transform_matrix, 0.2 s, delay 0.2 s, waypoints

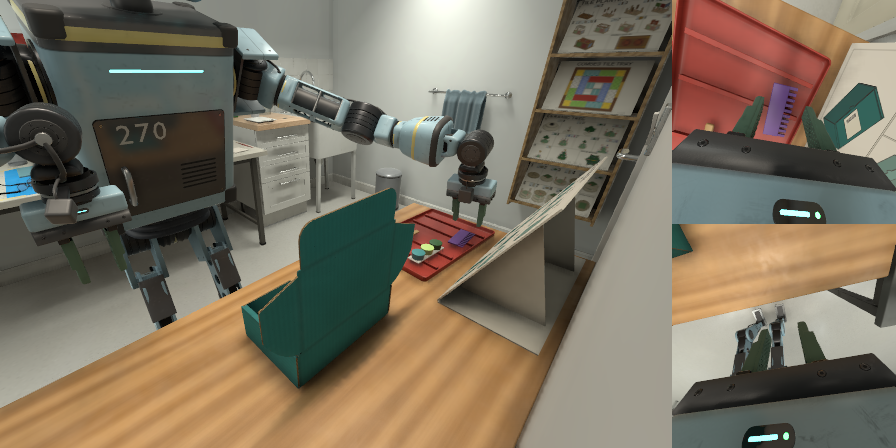R 311 -209 158, -1 0 -100, 1 -100 0, 38. L 571 575 68, 1 21 -98, 99 10 3, 54. Base. Camera 854 -231 442, -63 63 -45, 71 71 1
right matrix: 1.000 0.006 -0.007 0.311 0.006 -1.000 0.000 -0.209 -0.007 0.000 -1.000 0.158; gripper: 0.038
left matrix: -0.101 0.995 0.013 0.571 0.972 0.096 0.215 0.575 0.212 0.035 -0.977 0.068; gripper: 0.054
base: 0.000 0.000 0.000

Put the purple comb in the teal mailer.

right matrix: 1.000 0.005 -0.002 0.312 0.005 -1.000 0.013 -0.208 -0.002 -0.013 -1.000 0.157
left matrix: -0.104 0.994 0.023 0.570 0.972 0.097 0.215 0.575 0.211 0.045 -0.976 0.041
